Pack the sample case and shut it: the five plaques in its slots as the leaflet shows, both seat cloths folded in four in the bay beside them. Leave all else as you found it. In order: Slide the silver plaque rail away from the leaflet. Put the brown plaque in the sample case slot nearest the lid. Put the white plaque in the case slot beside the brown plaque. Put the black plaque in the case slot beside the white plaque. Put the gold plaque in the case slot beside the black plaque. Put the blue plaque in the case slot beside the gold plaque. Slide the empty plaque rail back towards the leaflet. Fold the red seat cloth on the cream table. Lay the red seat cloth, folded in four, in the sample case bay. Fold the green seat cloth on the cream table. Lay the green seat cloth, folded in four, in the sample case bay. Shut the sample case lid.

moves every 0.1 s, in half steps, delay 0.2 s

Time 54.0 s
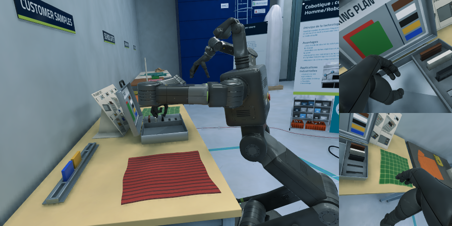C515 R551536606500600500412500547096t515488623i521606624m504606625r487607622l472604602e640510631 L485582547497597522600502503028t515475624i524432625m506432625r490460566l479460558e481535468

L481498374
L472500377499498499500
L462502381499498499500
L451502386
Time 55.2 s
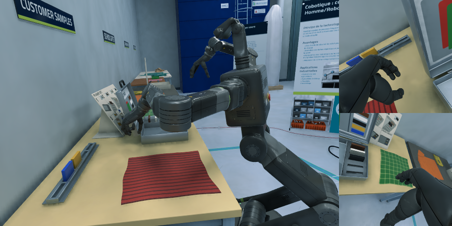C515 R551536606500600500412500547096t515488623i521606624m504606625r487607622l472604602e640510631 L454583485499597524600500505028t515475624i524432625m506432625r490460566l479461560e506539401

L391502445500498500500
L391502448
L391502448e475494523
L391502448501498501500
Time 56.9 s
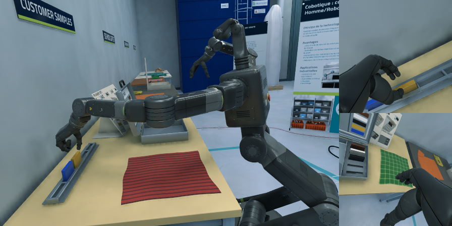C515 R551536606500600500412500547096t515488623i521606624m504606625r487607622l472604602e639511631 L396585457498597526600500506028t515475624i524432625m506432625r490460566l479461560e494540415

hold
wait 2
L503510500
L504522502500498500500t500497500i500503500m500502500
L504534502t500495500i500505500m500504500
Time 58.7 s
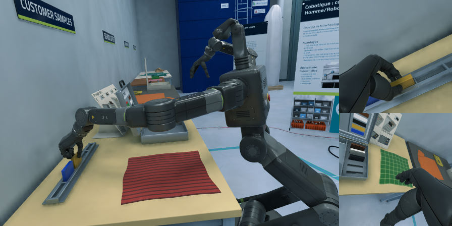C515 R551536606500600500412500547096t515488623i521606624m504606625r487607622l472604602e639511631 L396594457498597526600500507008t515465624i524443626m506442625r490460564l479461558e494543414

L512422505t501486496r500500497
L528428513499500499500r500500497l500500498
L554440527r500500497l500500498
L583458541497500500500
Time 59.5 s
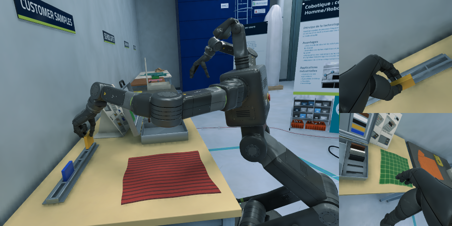C515 R551536606500600500412500547096t515488623i521606624m504606625r487607622l472604602e640510631 L413573466498597524600501507007t515465624i523443625m506442625r491459558l479459552e500537407

L610478557
L610478557496502498500
L610482560r500499499
L606482564497502497500
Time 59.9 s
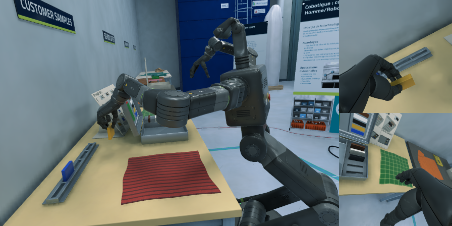C515 R551536606500600500412500547096t515488623i521606624m504606625r487607622l472604602e640510631 L435569476497598522600501508007t515465624i523443625m506442625r490458557l478458551e504536402

L602484572497500497500
L599486577496500498500e462476542
L593490583496500498500e453470558
L589492590496502498500e445468576
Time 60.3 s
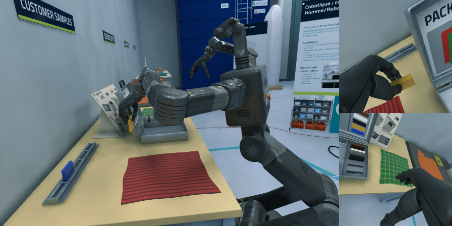C515 R551536606500600500412500547096t515488623i521606624m504606625r487607622l472604602e640510631 L456566489498598520600501507007t515465624i523443625m506442625r490458556l478458551e502535404

L581496596496502498500e440468597
L574498600496502498500e440470613
L565502605496500498500e444472626
L558506609496500498500e452476635
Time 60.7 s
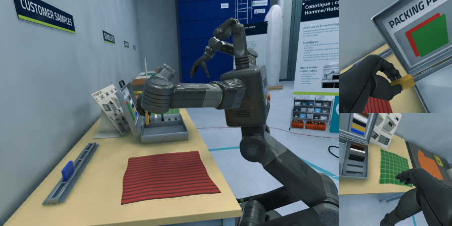C515 R551536606500600500412500547096t515488623i521606624m504606625r487607622l472604602e640510631 L473565506498598517600501507007t515465624i523443625m506442625r490458556l478458551e492529418

L551506613e467472643
L544510614496502498500e484458638
L536512618e496462636
L528516618497500500500e502482630
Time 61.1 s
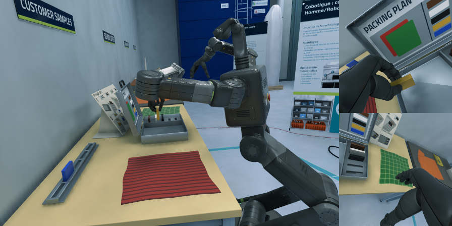C515 R551536606500600500412500547096t515488623i521606624m504606625r487607622l472604602e639511631 L484566528499599514600500507007t515465624i523443625m506442625r490458556l478458551e483523445

L524518616e509502629
L519518617497500500500e516506623
L519516617e526510622
L521516619e535512619
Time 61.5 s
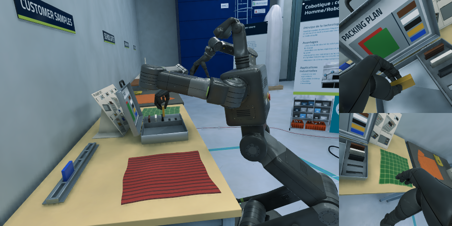C515 R551536606500600500412500547096t515488623i521606624m504606625r487607622l472604602e640510631 L490570551499599512600500507007t515465624i523443625m506442625r490458556l478458551e484519472

L521516616499500501500e542512613
L520518614
L516514601499502501500
L513510577500502500500
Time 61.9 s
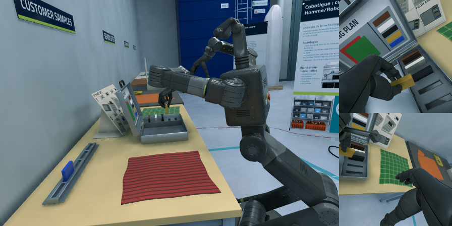C515 R551536606500600500412500547096t515488623i521606624m504606625r487607622l472604602e640510631 L494574575499600509600500507007t515465624i523443625m506442625r490458556l478458551e490521495

L507504547
L503500519
hold
hold
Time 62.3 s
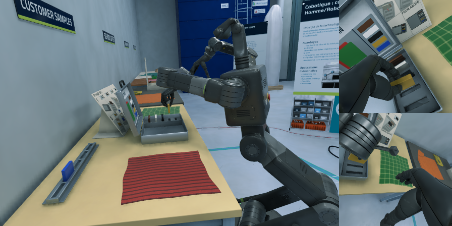C515 R551536606500600500412500547096t515488623i521606624m504606625r487607622l472604602e639510631 L497576589499600509600500506007t515465624i523443625m506442625r490458556l478458551e499524510

hold
hold
Lt501486495i499507498m500508496r500499500
hold
L500498494
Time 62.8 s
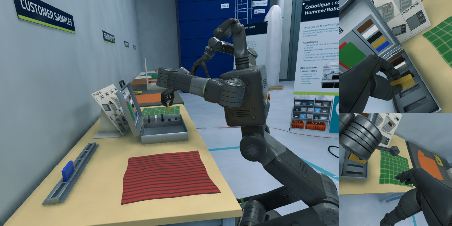C515 R551536606500600500412500547096t515488623i521606624m504606625r487607622l472604602e639510631 L496576589499600509600500506007t515465624i523443625m506442625r490458556l478458551e499524510

hold
L499498496
hold
hold
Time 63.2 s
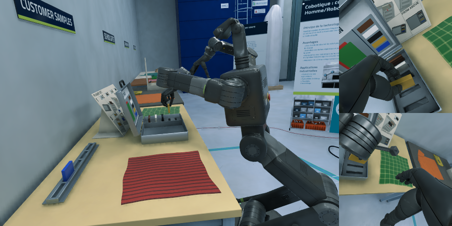C515 R551536606500600500412500547096t515488623i521606624m504606625r487607622l472604602e639510631 L496576589499600509600501506007t515465624i524443626m507442625r490457556l478458551e499524510

L500516497500498500500
L499534496500496500500
L500548494503496500500
L499546496e494542503
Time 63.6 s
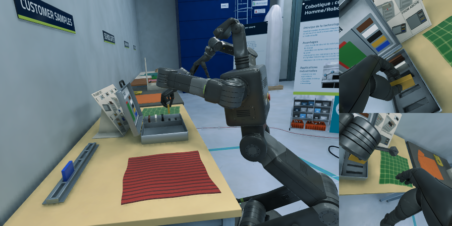C515 R551536606500600500412500547096t515488623i521606624m504606625r487607622l472604602e639510631 L496578589499600509600500507007t515465624i524443626m507442625r490457556l478458551e499525510

L500538497e496544504
L501526499e498538504
L501516501
L501508504503498500500
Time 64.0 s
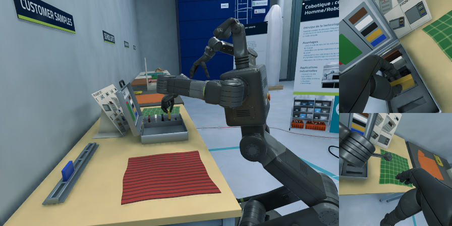C515 R551536606500600500412500547096t515488623i521606624m504606625r487607622l472604602e639510631 L496587589499599510600500508007t515465624i524443626m507442625r490457556l478458551e498532510

L500506500511498501500
L500506492517500501500
L502508485523500501500
L504510483524500503500
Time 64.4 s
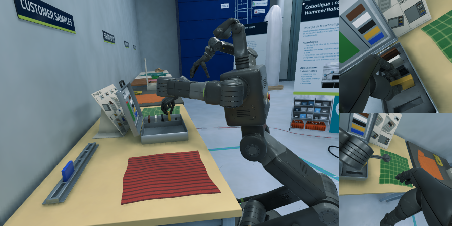C515 R551536606500600500412500547096t515488623i521606624m504606625r487607622l472604602e639510631 L496589590498599514600500509007t514465624i524443626m507443625r490457556l478458551e497536510

L502516485517500501500
L501520489t501489496i499505498m499506497
L500516494t500496499i500502499m500502499
L500506497t500501500i500499500m500499500
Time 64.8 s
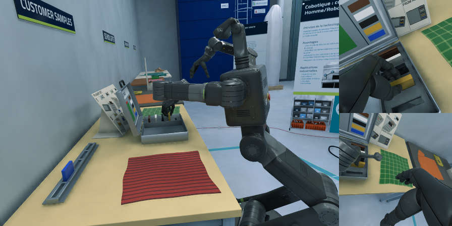C515 R551536606500600500412500547096t515488623i521606624m504606625r487607622l472604602e639510631 L496592587498596527600500508007t514465624i524443626m506442625r490457556l478458551e493539504

L500500497501500501500t500501500i500498500m500499500
Lt500502500i500498500m500498500
Lt500502500i500498500m500498500
Lt500504500i500495500m500495500r500501501l500501501
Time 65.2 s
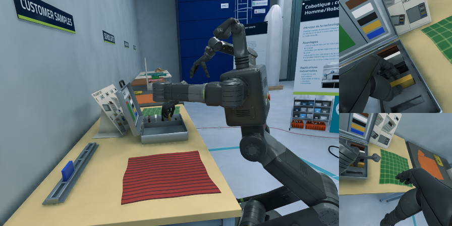C515 R551536606500600500412500547096t515488623i521606624m504606625r487607622l472604602e639510631 L496594587498596527600500508011t514467624i524441626m506441625r490457556l478458551e492540503

Lt501503500m500494500r500500503l500500503
Lr500501504l500501504
Lm500496500
L500486497m500496501r500503504l501503504
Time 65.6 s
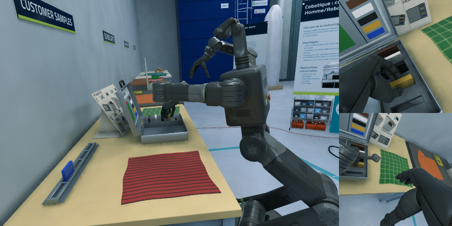C515 R551536606500600500412500547096t515488623i521606624m504606625r487607622l472604602e639510631 L496594587497596527600500508019t515470624i524436626m506437625r490458558l478458553e492540503

L500466497r500502504l501502503
L499446493t500504500i500496500m500492501r500502503l501501503e497468494
L498436483m500497500r500500502e495460488
L492444456m500499500r500500502e483468467
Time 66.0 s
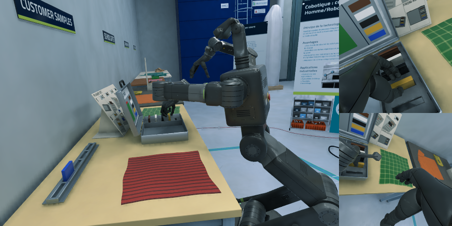C515 R551536606500600500412500547096t515488623i521606624m504606625r487607622l472604602e639510631 L496592587497596527600500509021t515471624i524436626m506434625r490460563l479461557e492539503

L483466421m500502500l500500501e467480430
L476486393r500499501e460492407
L474496378e459494389
L474500375499500499500
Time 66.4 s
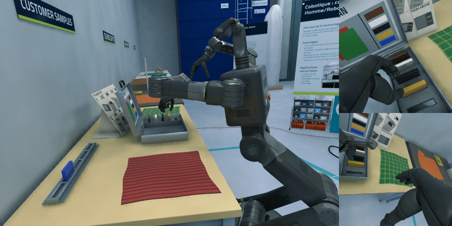C515 R551536606500600500412500547096t515488623i521606624m504606625r487607622l472604602e639510631 L494582577497596528600501508028t515474624i524432626m506431625r490460565l479461559e489533496

L472498377
L474498378
L472498377e494500374
L472500377e503500366
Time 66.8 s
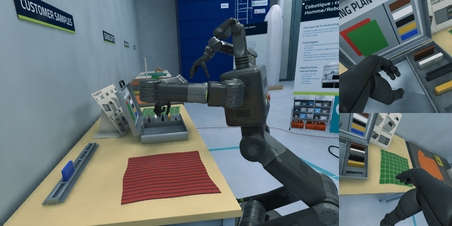C515 R551536606500600500412500547096t515488623i521606624m504606625r487607622l472604602e639510631 L488581553498596527600500508028t515474624i524432626m506432625r490460566l479461560e481533474

L471498378e514500361
L469498379e527504363
L467498379e540508356
L461500379e555508361
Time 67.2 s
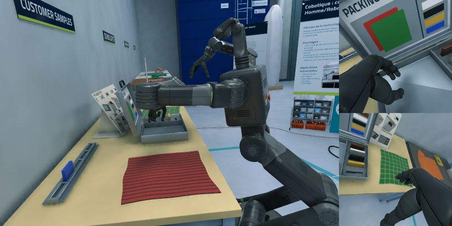C515 R551536606500600500412500547096t515488623i521606624m504606625r487607622l472604602e640511631 L482582530498596527600500508028t515474624i524432626m506432625r490460566l479461560e481533447

L455500382
L449500384
L446502387
L439500391499502501500
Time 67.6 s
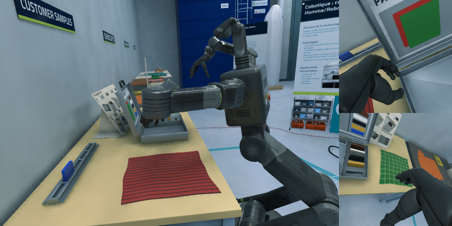C515 R551536606500600500412500547096t515488623i521606624m504606625r487607622l472604602e640510631 L474582506498596527600500508028t515474624i524432626m506432625r490460566l479461560e491535419

L436500396
L430500399
L424502401
L418502407
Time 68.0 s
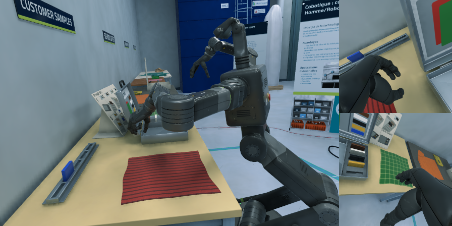C515 R551536606500600500412500547096t515488623i521606624m504606625r487607622l472604602e640510631 L461582485498596527600500507028t515474624i524432626m506432625r490460566l479461560e507538399

L413502412
L409502417
L405502421
L402502427
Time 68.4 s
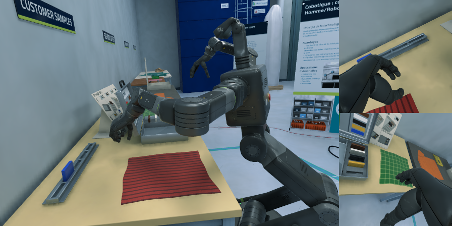C515 R551536606500600500412500547096t515488623i521606624m504606625r487607622l472604602e640510631 L445583467498596527600500507028t515474624i524432626m506432625r490460566l479461560e517540392

L400504431497500500500
L399504432
L397502431e459496529
L400502431e454492536
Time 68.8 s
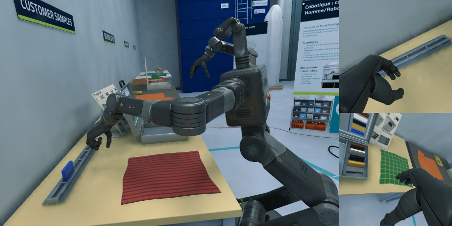C515 R551536606500600500412500547096t515488623i521606624m504606625r487607622l472604602e640510631 L425584453499596526600499507028t515474624i524432626m506432625r490460566l479461560e515540393

L400500431e452492543
L411500440
L432500454
L459500472
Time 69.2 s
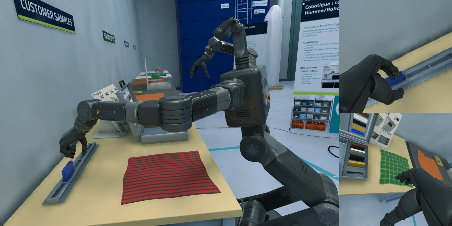C515 R551536606500600500412500547096t515488623i521606624m504606625r487607622l472604602e640510631 L408584441499597526600499507028t515474624i524432626m506432625r490460566l479461560e506539400

hold
hold
L501496501
L501496501
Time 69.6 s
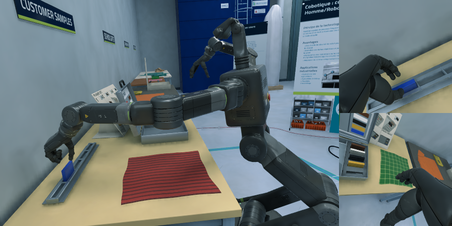C515 R551536606500600500412500547096t515488623i521606624m504606625r487607622l472604602e640510631 L398585434499597526600500507028t515474624i524432626m506432625r490460566l479461560e500539407

L501498501
L503508503
L501520501t500497500i500504500m500503500
L500530503t500495500i500506500m500505500
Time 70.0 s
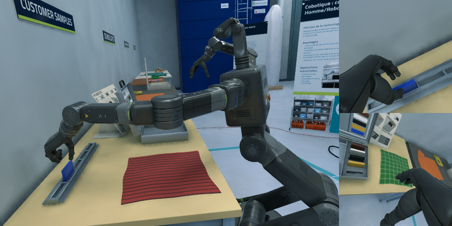C515 R551536606500600500412500547096t515488623i521606624m504606625r487607622l472604602e640510631 L398585434498597526600500507028t515474624i524432626m506432625r490460566l479461560e500539407

L500536503t500495500i500506500m500505500
L503532503t500495500i500506500m500506500
L504528502t500496500i500506500m500506500
L503514500t500496500i500506500m500506500
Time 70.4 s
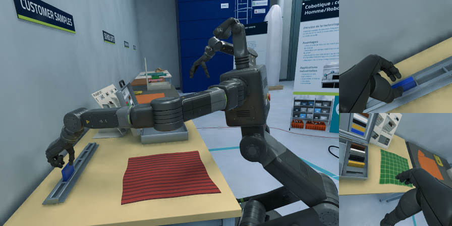C515 R551536606500600500412500547096t515488623i521606624m504606625r487607622l472604602e640510631 L397592434498597526600500507017t515470624i524438626m506437626r490460566l479461560e499541407

Lt500496500i500506500m500506500
Lt499500500i500501500m500506500
L501498501t500494498i499504498m500502498
Lt501488496i498505497m500503497r500500497l500500498
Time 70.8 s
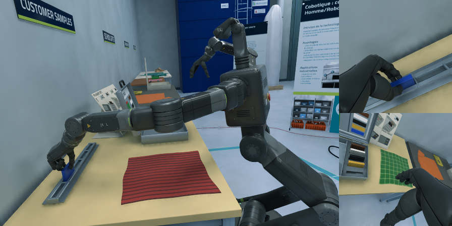C515 R551536606500600500412500547096t515488623i521606624m504606625r487607622l472604602e640510631 L398595434498597526600500507009t515467625i524444626m506443626r490460566l479461560e500542407

L501488501t502483494i498507497m499505496l501500497
L501466501r500500497
L501442501r500500497l501499497
L503426500t501486496i499508497m500507497
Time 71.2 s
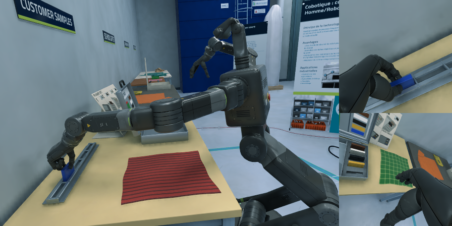C515 R551536606500600500412500547096t515488623i521606624m504606625r487607622l472604602e640510631 L398594434498597526600500507007t515466624i524444625m506443625r490460563l479461557e499542407

L514424509r500500497l500500498
L529432523r500500497l500500498
L553452544e529486469
L576474561497500500500t502486495r499499498l500499498e537490461
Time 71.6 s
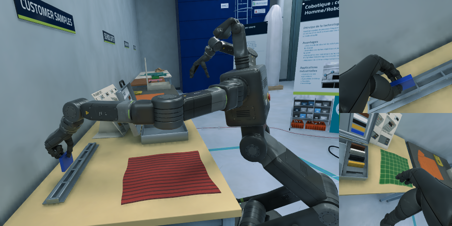C515 R551536606500600500412500547096t515488623i521606624m504606625r487607622l472604602e640510631 L399581435498597526600500507007t515466624i524444625m507443625r491460560l479460554e500539406

L594490574
L599496580497500500500
L601498582497500500500r500499499l500499499
L598498579496500498500
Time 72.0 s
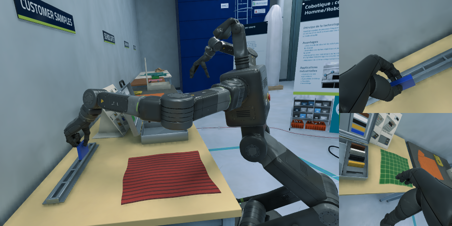C515 R551536606500600500412500547096t515488623i521606624m504606625r487607622l472604602e640511631 L414576447498597524600501508007t515466624i524444625m507443625r490459558l479459552e507537399

L599498580
L599498580497502497500r500499499
L598498582497502497500
L593498583496502498500
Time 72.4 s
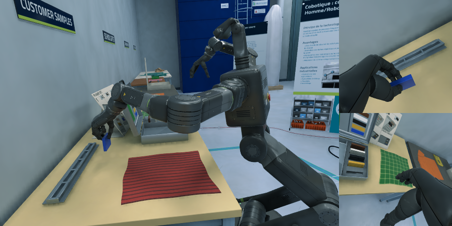C515 R551536606500600500412500547096t515488623i521606624m504606625r487607622l472604602e640510631 L433576462498598522600501508007t515466624i524444625m507443625r490458557l478459552e512538395

L590500588e470488524
L587498591497500500500e462484532
L584498594496500498500e448480547
L583498595e439480563
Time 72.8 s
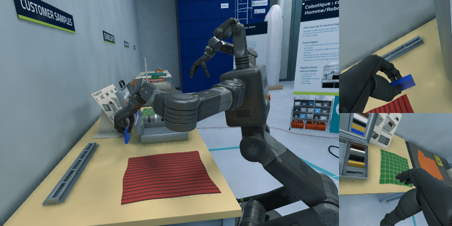C515 R551536606500600500412500547096t515488623i521606624m504606625r487607622l472604602e640510631 L452576478498598520600501507007t515466624i524444625m507443625r490458556l478459551e510538397

L578498599496502498500e432476574
L574498600e430476593
L570498604e431472611
L567500607496500498500
